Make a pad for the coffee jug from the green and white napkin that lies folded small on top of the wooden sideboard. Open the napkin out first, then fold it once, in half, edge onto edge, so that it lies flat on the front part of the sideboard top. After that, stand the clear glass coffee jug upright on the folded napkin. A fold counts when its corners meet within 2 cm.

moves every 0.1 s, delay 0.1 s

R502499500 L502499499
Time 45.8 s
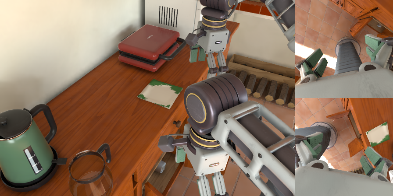C540 R545606408500600500475500597112e612564482 L526619323500600501475499597112e581571238

hold
R501498500
R501498501500502500500
R500498502500503501500 L501498499
R499498503500504501500
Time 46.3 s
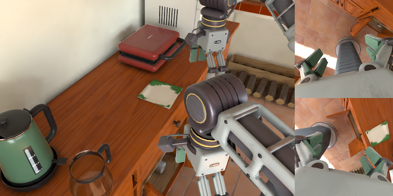C540 R545606408500600500477500597112e613564482 L526619323500600501475499597112e581571238

R499498504500505501500
R498499506500506501500e499504501
R497499507500507501500e499506502
R497499507500509500500e499504501
R496499508500509500500e501503502
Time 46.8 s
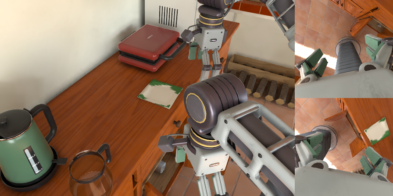C540 R543606412499600499489500599112e614565483 L526619323500600501475499597112e581571238

R496499509500510501500e501505502
R496499510499511502500e502506502
R495500512499512501500e502506502
R495499513500513501500e501506502
R495500513500514501500e500507502
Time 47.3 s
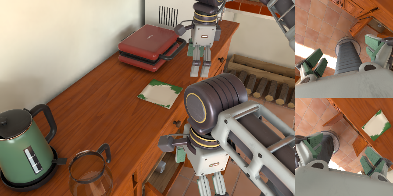C540 R540606418497600498511502599112e616567484 L526619323500600501475499597112e581571238

R494501513499515501500e501508503
R494501514499515501500e501509503
R494502515499515501500e501511503
R494502516500516501500e500509502
R494502516499517500500e500511503
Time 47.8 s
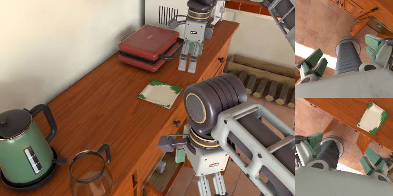C540 R536608426495600498538504592112e619571485 L526619323500600501475499597112e581571238

R494503517499517500500e500511503
R494504516499517500500e500511503
R494504516499518500500e500512503
R495505517499518500500e499512502
R495506517499518500500e499512502
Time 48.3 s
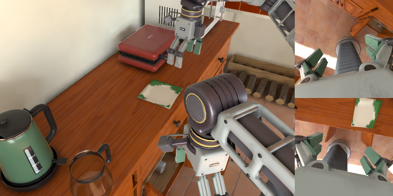C540 R531611437494600496569507572112e621576486 L526619323500600501475499597112e581571238

R495506517500519500500e499511502
R495507516500519500500e499511502
R495507516499518500500e498510501
R496508515499518500500e497512501
R496509515499518499500e496512501
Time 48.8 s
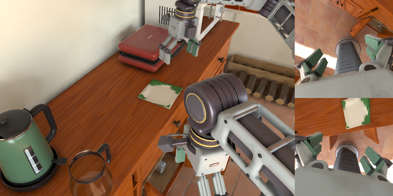C540 R528616445494600496588507547112e622582487 L526619323500600501475499597112e581571238

R496508515499518499500e497511501
R496509514500517499500e497511501
R497510513500517499500e497512501
R496509512500517499500e497510501
R496509512500516499500e497509501
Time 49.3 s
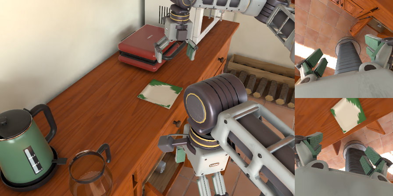C540 R526621453495600497598506516112e621587488 L526619323500600501475499597112e581571238

R497510511500516499500e495508500
R497510510500516499500e495508500
R498510510500515499500e495509500
R498509509500514499500e495509500
R498508509500513499500e495508500 Le498502503
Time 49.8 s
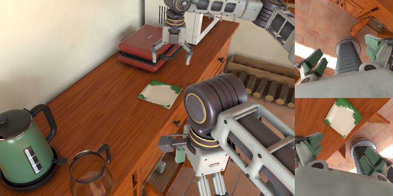C540 R523628459496600497599503488112e621592488 L526619323500600501475499597112e581571238

R498508508500513499500e495508499 Le498501502
R498508507500512499500e495506499
R498508506501511499500e495505499
R499508506501511499500e496506499
R499506505501510499500e495506499
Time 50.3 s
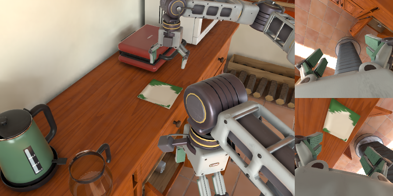C540 R522633463498600498594501466112e619596488 L526619323500600501475499597112e581571238

R499505505501509499500e494504499
R499505504501509499500e494503499
R499505503500508500500e495503499
R499504503500507500500e495503499
R500503503501506500500e495503499
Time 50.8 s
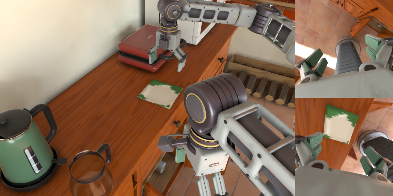C540 R520637465499600499587500451112e618598488 L526619323500600501475499597112e581571238

R500502502501505500500
R500502501501504500500
R501501501500503500500
R501500500500503500500
R501499500
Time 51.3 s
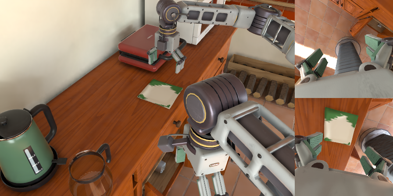C540 R520638467500600500583500445112e618599487 L526619323500600501475499597112e581571238

R501499500
hold
hold
hold
hold
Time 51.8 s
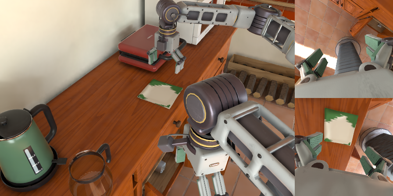C540 R520639467500600500583500444112e618599487 L526619323500600501475499597112e581571238

hold
R502497498
R503496498
hold
hold
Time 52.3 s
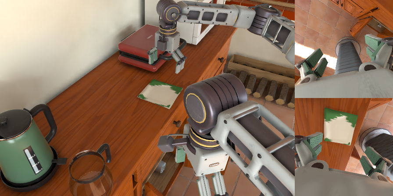C540 R520638466500600500583500444112e618599488 L526619323500600501475499597112e581571238

hold
R500509502500500500494
R498521506500500500484e497503499
R497532509
R496538511500500500484
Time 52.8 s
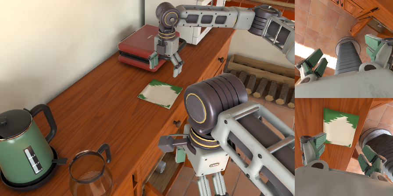C540 R519646469500600500583500445096e618600487 L526619323500600501475499597112e581571238

R497545513
R496547513501500501490
R497543510e493501499
R498536507
R500527504
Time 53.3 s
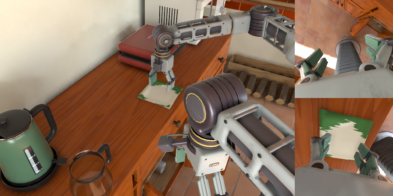C540 R516670475500600500583500445079e616599487 L526619323500600501475499597112e581571238

R501518501
R501508499
R502501499
R502498499500500500500
hold
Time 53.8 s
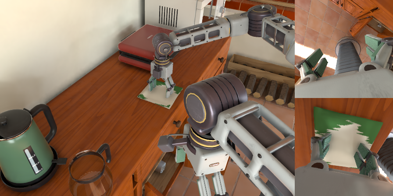C540 R517676475500600500583500444079e616599487 L526619323500600501475499597112e581571238

hold
hold
R501499500
hold
R501500499
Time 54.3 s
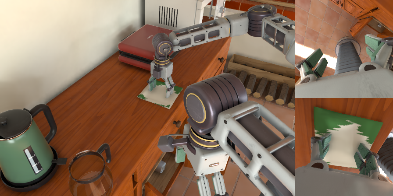C540 R516676475500600500583500444079e615599487 L526619323500600501475499597112e581571238

hold
hold
R502499500
hold
R502500499
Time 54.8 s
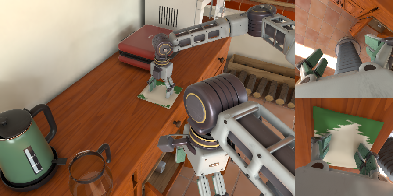C540 R516677475500600500583500444079e615599487 L526619323500600501475499597112e581571238

R501498499
hold
hold
hold
hold
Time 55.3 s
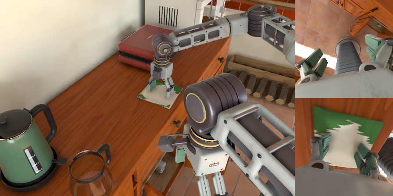C540 R516676475500600500583500444079e615599487 L526619323500600501475499597112e581571238

hold
hold
R501499498
R499499493500501500500
R496499486
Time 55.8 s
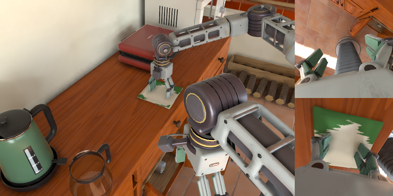C540 R516677473500600500583500444079e615599487 L526619323500600501475499597112e581571238

R492499476500502500500
R489499468500503500500
R487499464500504500500
R487499463500504501500
R487499462500504501500
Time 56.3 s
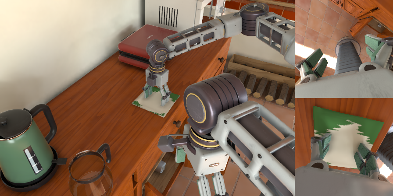C540 R509677458500600500579500439079e605596485 L526619323500600501475499597112e581571238

R487499462499504500500
R487499462499504500500
R487499463500503500500
R488499464500503500500
R488499466500503501500
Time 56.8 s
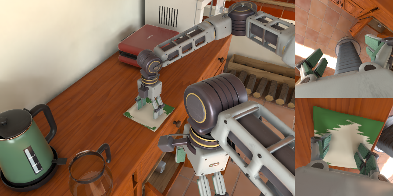C540 R502677439500600500575500434079e591594481 L526619323500600501475499597112e581571238

R491499473500503501500
R494498481
R497493490
R500487496
R501481497e499495498
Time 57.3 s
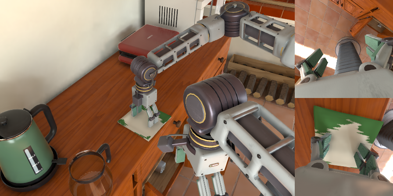C540 R498674431500600500573500432079e585593478 L526619323500600501475499597112e581571238

R501477493500500500486e497494498
R500474483500498500500e493493495
R500476473500496500474e488493492
R499481463500495500500
R500489457500495499483
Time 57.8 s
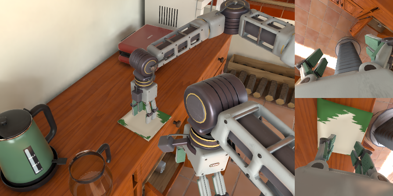C540 R497663418500600500577500436047e581590476 L526619323500600501475499597112e581571238

R501496458500495499500
R501501465500495500492
R501503474
R501504481500498500500
R501502490
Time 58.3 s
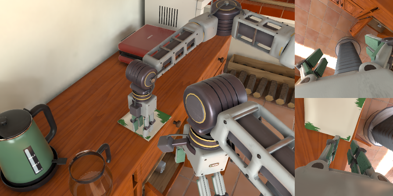C540 R497664404501600501581500441034e572588469 L526619323500600501475499597112e581571238

R501500496
R501498499499500501500
hold
hold
R502510504500500500489
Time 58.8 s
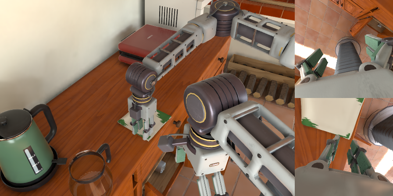C540 R497665403500600500581500441034e572588469 L526619323500600501475499597112e581571238

R502521508500501500500
R502523508
R502516504
R502507501
hold
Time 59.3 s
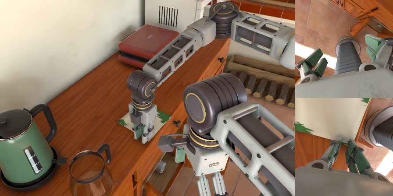C540 R497674406500600500580500441023e572591469 L526619323500600501475499597112e581571238

hold
hold
R501499499
hold
hold
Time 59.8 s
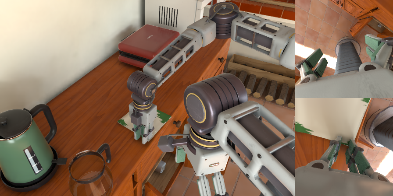C540 R497675405500600500580500441023e572591469 L526619323500600501475499597112e581571238

R501499500
Re496496496
R502499499
R502499499
hold
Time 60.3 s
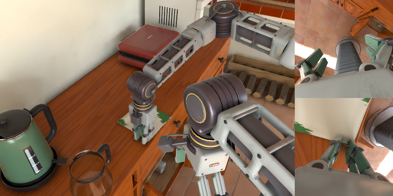C540 R497675405500600500580500441023e572590469 L526619323500600501475499597112e581571238

R501500500
R501498499
hold
hold
hold
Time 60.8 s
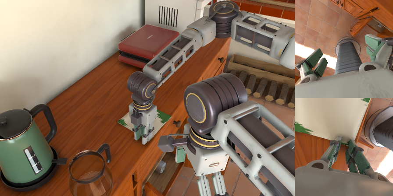C540 R497675405500600500580500441023e572590469 L526619323500600501475499597112e581571238

hold
hold
R501499500501501500500
R501499500501501500490
R502499499500500500490
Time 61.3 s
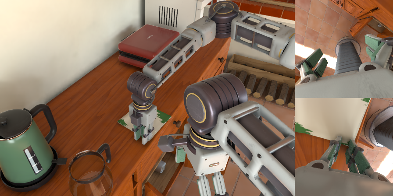C540 R497675405500600500580500440022e571590469 L526619323500600501475499597112e581571238

R502499499500500500490
R501499500500500500493
R501499500500500500494
hold
R501498499500500501495
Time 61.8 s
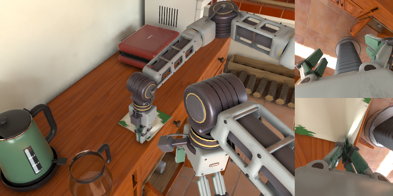C540 R497675406500600500580500440003e571590469 L526619323500600501475499597112e581571238

hold
hold
hold
hold
hold
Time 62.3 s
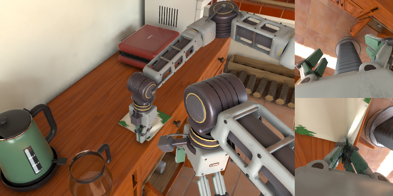C540 R497675405500600500580500440001e572590469 L526619323500600501475499597112e581571238

R500492500
R499484501
R498479502
R498478502
R498485501
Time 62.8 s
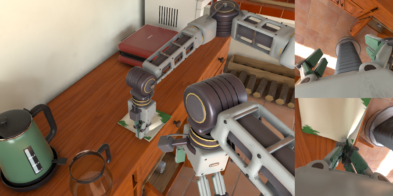C540 R496668406500600500580500440001e573589469 L526619323500600501475499597112e581571238

R500493501
hold
hold
R492481504501500502500
R481464509503499503500
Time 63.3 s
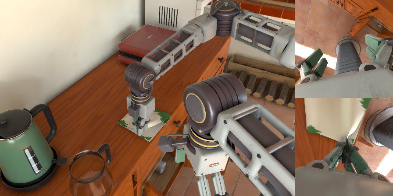C540 R493662408498600501580502440001e573588470 L526619323500600501475499597112e581571238

R473459513504498504500
R469465516504498505500
R464473519504499506500e489490489
R461480522504499507500e488491488
R460487523504498507500
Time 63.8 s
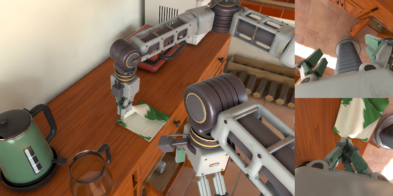C540 R474648419489599508581514443001e569583466 L526619323500600501475499597112e581571238

R459494523504498507500
R459503523504498506500
R459510522504498507500
R462519521504498507500
R466526520505498507500
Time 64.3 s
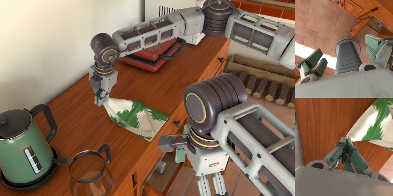C540 R452653431479597514581525447001e561584458 L526619323500600501475499597112e581571238

R472533517505498507500
R478536512504498507500
R486535508503499506500
R493531505e491511487
R498523502
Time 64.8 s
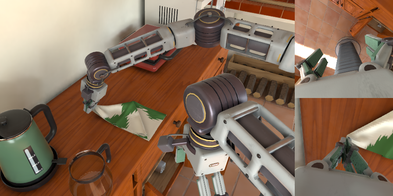C540 R443672437471594519580534450001e555591451 L526619323500600501475499597112e581571238

R500515500
R502507499
hold
hold
hold
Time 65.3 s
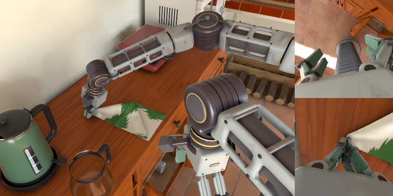C540 R442674437471594518579535450001e554592450 L526619323500600501475499597112e581571238

R502497500
R503495501500500500532
R504492501
R503489499
hold
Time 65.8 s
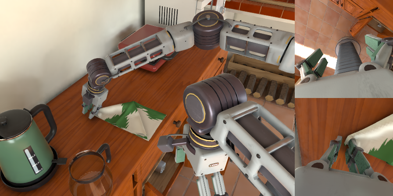C540 R443672437471594518579535450034e555591452 L526619323500600501475499597112e581571238

R503494499
R506491501
R509486503499500499490
R515488504496500493500
R519494504492500486479
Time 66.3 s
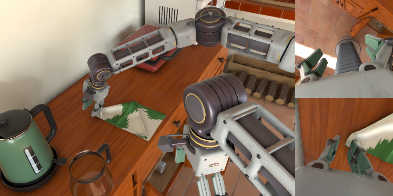C540 R446668439475595516581530449025e557590454 L526619323500600501475499597112e581571238

R521498503490500483500
R520500502490500484500
R515506501494500490500
R509512499
R505513498500500499500
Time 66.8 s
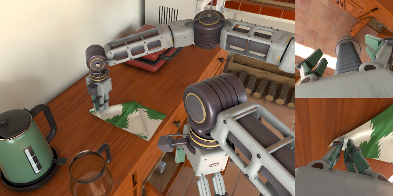C540 R454671440495600503585506447013e556592452 L526619323500600501475499597112e581571238

R503511499
R501506499
R501503499500500500515
R499500501
R496498503499500499531
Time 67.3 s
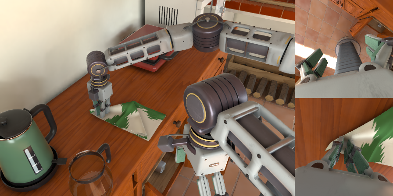C540 R453675440496600502585505447030e555594451 L526619323500600501475499597112e581571238

R494498504499500498500
R493499504500500499519
R494499504500500499500
R495499504500500500522
R495499503500500500500
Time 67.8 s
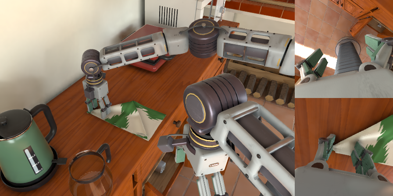C540 R449676443498600501585502447074e550597444 L526619323500600501475499597112e581571238

R495500504
hold
R501497500
R502489499
R503481499
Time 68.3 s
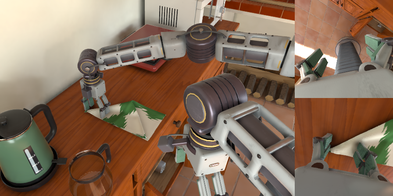C540 R447675443499600501585502447074e548598440 L526619323500600501475499597112e581571238

R507476496500503500500
R510476492500508500494
R512476491500518500500
R513477490500528500491
R514481489500533500500
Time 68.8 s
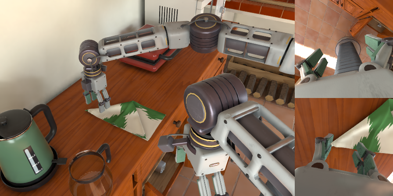C540 R451663440499600501569502427063e553591448 L526619323500600501475499597112e581571238

R515488487499533500500e505491507
R517492486499533500494
R518494484500533500500
R519496484500533500500
R519497484499533500495
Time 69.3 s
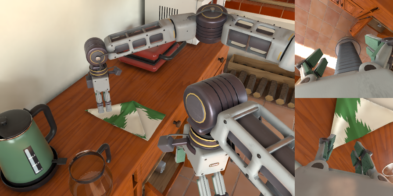C540 R460660432499600501515501401057e558587455 L526619323500600501475499597112e581571238

R519496484499533500500
R519496483500533500495
R519497483500533500500
R519498484500533500500
R519497484499533500495e503495503
